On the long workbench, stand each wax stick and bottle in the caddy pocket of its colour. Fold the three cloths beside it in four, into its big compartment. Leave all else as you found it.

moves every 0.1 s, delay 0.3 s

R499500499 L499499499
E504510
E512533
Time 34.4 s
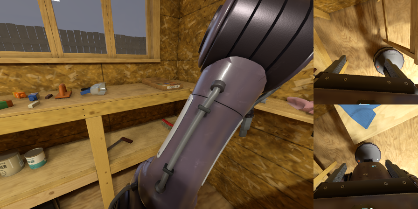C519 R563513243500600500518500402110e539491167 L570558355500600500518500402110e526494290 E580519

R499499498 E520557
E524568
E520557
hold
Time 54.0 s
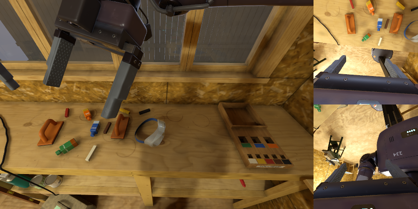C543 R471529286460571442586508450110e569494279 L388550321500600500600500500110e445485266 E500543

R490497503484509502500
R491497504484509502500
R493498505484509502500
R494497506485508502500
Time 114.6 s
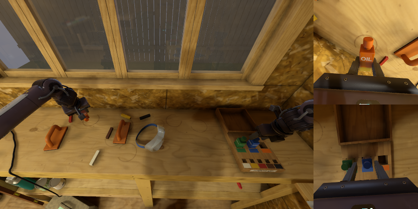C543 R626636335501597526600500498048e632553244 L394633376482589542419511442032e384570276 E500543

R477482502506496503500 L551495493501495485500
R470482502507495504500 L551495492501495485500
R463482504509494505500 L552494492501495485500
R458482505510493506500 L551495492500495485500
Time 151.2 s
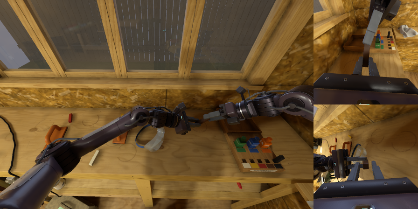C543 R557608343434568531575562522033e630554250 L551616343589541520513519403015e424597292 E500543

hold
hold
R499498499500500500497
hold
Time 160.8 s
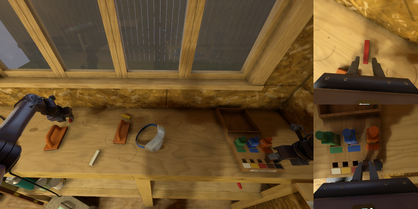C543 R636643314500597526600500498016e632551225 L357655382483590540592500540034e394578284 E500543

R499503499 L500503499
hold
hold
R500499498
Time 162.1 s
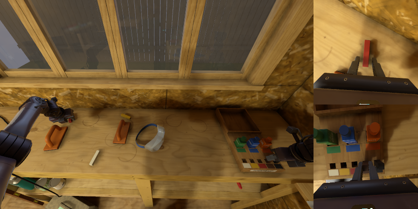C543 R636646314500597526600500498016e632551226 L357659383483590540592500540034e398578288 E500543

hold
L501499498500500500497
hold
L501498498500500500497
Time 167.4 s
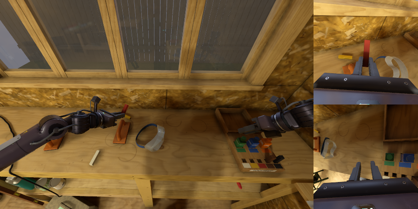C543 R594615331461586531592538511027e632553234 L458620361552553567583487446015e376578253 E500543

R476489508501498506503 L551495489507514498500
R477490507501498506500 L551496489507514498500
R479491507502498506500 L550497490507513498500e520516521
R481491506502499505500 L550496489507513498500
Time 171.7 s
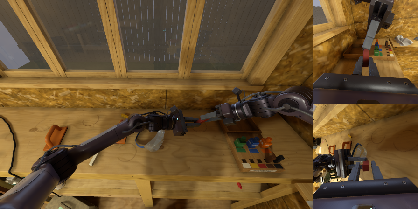C543 R555609343434569531575562522030e630556251 L550615343596523517513519403015e421601288 E500543

hold
R499499499500500500497
hold
R498499499500500500497
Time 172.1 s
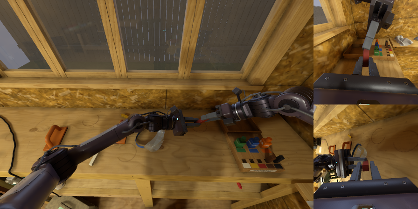C543 R555609343434569531575562522024e630556251 L550615343596523517513519403015e421601288 E500543

hold
R499499498500500499497
hold
R499499499500500500497
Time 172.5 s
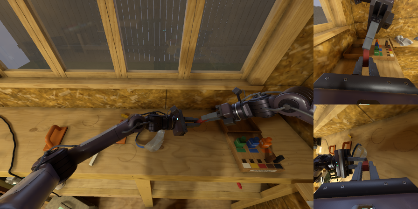C543 R555609343434569531575562522018e630556251 L550615343596523517513519403015e421601288 E500543

hold
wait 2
L499499498500500500522
hold
hold
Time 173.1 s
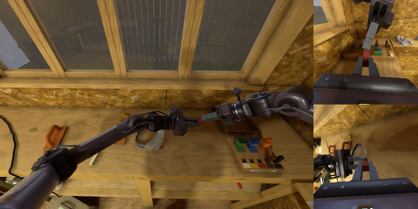C543 R555609343435569531575562522016e630556251 L550615343596523517513519403015e421601288 E500543

hold
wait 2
L497499499
R499498498 L495498499
R500497498 L490498498
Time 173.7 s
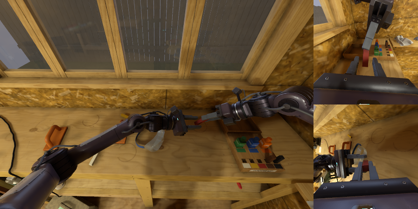C543 R555609343435569531576562522016e630556251 L550615343596523517513519403037e421601288 E500543

R501497498 L485498498500498499500
R501496498 L481497500498496499500
R502495498 L478498503497493498500
R504495497 L476498507496490497500
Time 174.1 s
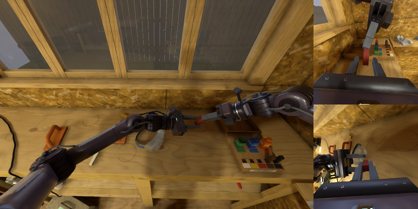C543 R555609343435569531575562522016e630555251 L548615343596523517513519403037e419601287 E500543

R505494497500500499500 L476499510495487496500
R506493497 L477500511494485496500
R508493497500501499500 L477501512494484495500
R509494497500501499500 L476500514494483495500
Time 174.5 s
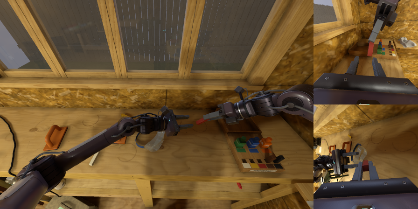C543 R557607343435569531576562522016e630555250 L539614345594521527524514404037e413603282 E500543

R510494496500501498500 L476500513494483496500
R512495495499501497500 L475500513494484496500
R514496493499501496500 L475501513494484495500
R517498492499501495500 L475501513494483495500
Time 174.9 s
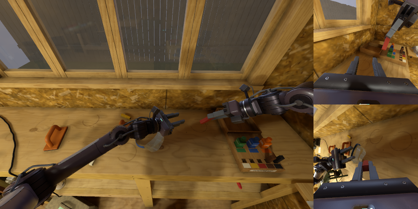C543 R561604342436570531577561521016e631554248 L529614351586518547547503412037e408607273 E500543

R520500491499501495500 L476501512494483495500e500505491
R523501489499502494500 L476501512494484496500
R526503487499503492500 L475502512494484496500
R528506486498503490500 L474502512494483495500
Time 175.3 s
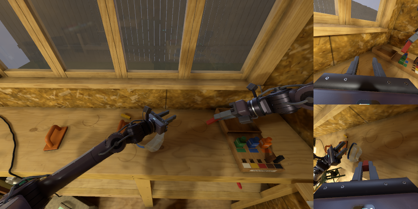C543 R568603340441574531580556519016e631554245 L519615358573518566568491427037e407610266 E500543

R530507485498503490500 L474501512494483495500
R532507484498503489500 L475501512493483495500
R534508483497503489500 L475502511493483496500
R536509482497504489500 L474502511494483496500
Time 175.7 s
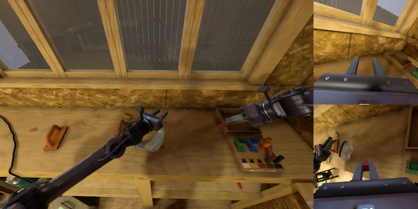C543 R579605335451581532587547515016e632553240 L508616364556521580583479448037e407612262 E500543

R538509482498504488500e500502489 L475502511494484496500
R538508481498504487500e500504490 L475502510493484496500e510504505
R536508482497504488500 L475502510492484496500
R533508484498503489500 L476504509491485496500
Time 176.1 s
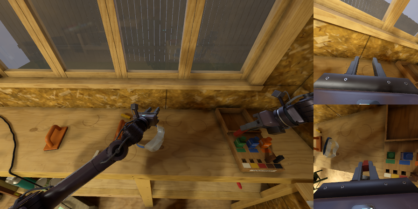C543 R595609328467589531594532509016e632552233 L497617369535527590591469473037e411616260 E500543

R530510484498503490500 L477506508490485496500
R526510486498503491500 L478505507490485496497
R522511489498502492500 L479506507490486496500
R516513491499502494500 L479506507489486496500
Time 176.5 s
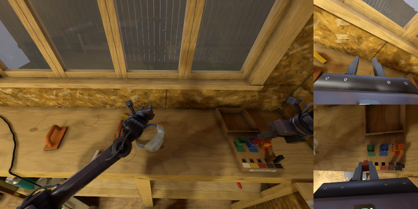C543 R612613321485595529599515503016e631552228 L486619374515537592592462500037e415617262 E500543

R511514493500502496500 L479506507489486497500
R508515495499501497500 L479506506489486497500
R505515496 L479506505489486496500
R502515497500500499500 L479506505489486496500
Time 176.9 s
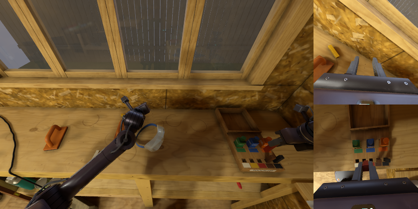C543 R622619316497596527600504499016e631552224 L477622378498551586587458527037e421617267 E500543

R501514498 L480506505488486496500
R500513498 L480505505489487496500
R500513498500500499500 L480505505489487496500
R499511498 L479506505489486497500
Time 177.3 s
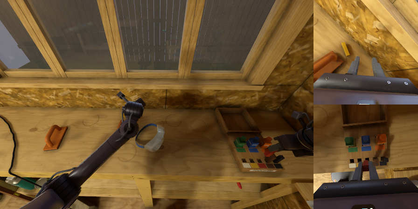C543 R625626314500597526600501498016e631552223 L468625381484565574576461552034e425615274 E500543

R498509499 L480506504489486497500
R499509499 L482509503490488496500
R499508499 L485512503491489497500
R499505499 L488516502493491498500
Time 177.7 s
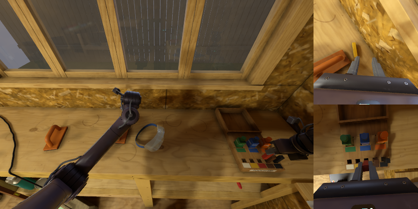C543 R626632314501597526600500498016e631551223 L460628384474578557561468573034e430611281 E500543

R499503498 L492517501496494498500
R499502498 L495516499498497499500
R498501498 L497511498499499500500
L497506498
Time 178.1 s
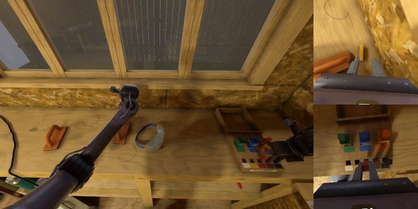C543 R626636314501597526600500498016e631551224 L453633386469586540546476586034e435607286 E500543

R499500499
hold
hold
hold
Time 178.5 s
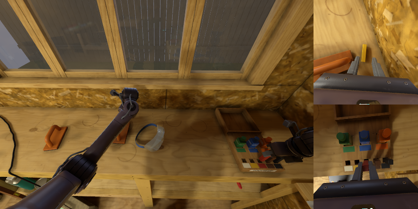C543 R626637314501597526600500498016e631551224 L452639386469587537543478588034e436608285 E500543

L499500499499500500500
L499502500498500499500
L500505500497500499500
R499500499 L501508500495500500500
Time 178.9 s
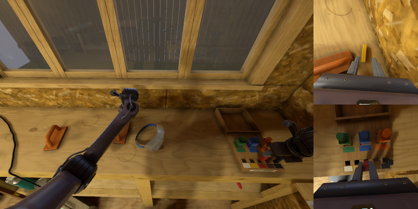C543 R626637314501597526600500498016e631551224 L452639386469587537543478588034e436608285 E500543

R499501499 L500510501494500500500
R499502499 L500511502493501500500
R499503499 L501513501492501500500
R500503499501500500500 L501513501492500500500
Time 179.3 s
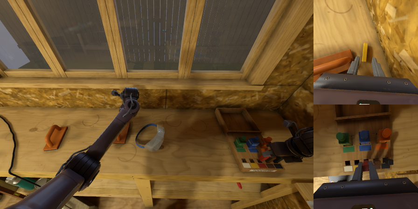C543 R626637314501597526600500498016e631551224 L452642387469590531543484589034e439607287 E500543

R500504499 L500512501493500500500
R499506498 L500512501494501499500
R498507499 L499512500496501499500
R499508499 L498512500498500500500
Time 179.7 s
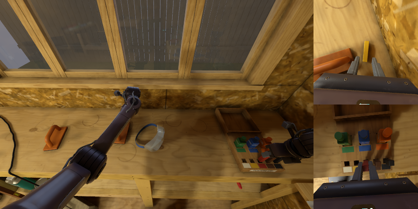C543 R626639314501596526600500498016e631551224 L453648388469593520543495590034e445603291 E500543

R499508498 L497512500499500500500
R499506499 L497511499
R499504499 L497509499
R498503499 L497508499
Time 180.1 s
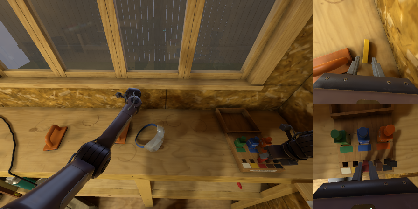C543 R626643314501597526600500498016e631551225 L453654389470594515544500590034e448600293 E500543

R498502499 L497505499
R499501498 L498502499
R499500498
L499499498
